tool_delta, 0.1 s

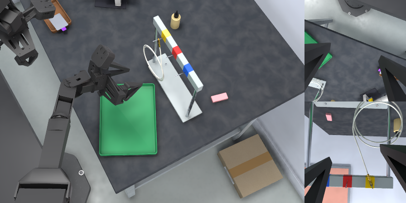R -24 921 441, 79 46 41, -56 26 78, 66. L -307 828 461, -1 100 -3, -58 1 81, 66. Camera 1105, 3 93 37, 100 -3 0

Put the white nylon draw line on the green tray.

R496506514502484497500 L500500500
